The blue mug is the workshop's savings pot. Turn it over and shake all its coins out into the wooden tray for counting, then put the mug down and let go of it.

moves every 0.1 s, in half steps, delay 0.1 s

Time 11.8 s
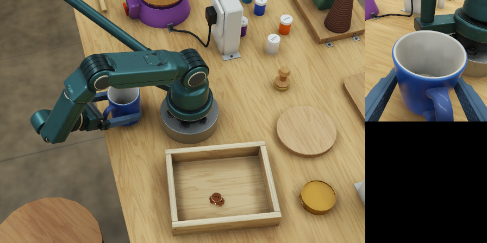C555 R462768453571545553560500420078

hold
hold
hold
R500502500500500500510
hold
R499500499
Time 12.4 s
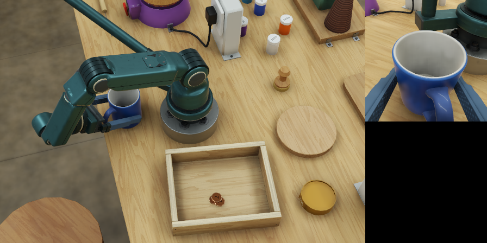C555 R462769453571546553560500420080

R488488492
R478474483497500506500
R462454471484500521500
R451434464471500538500
R453418466462500552500
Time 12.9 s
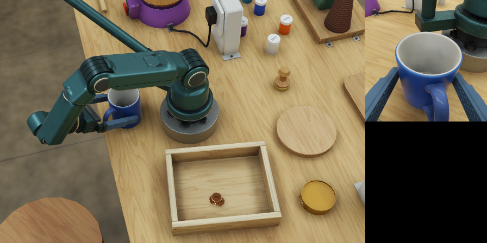C555 R458765450568552551560500420080

R460406467456498558500
R458404448463486553500
R451406423476474545500
R454412413492470527500
R468420422502476510500
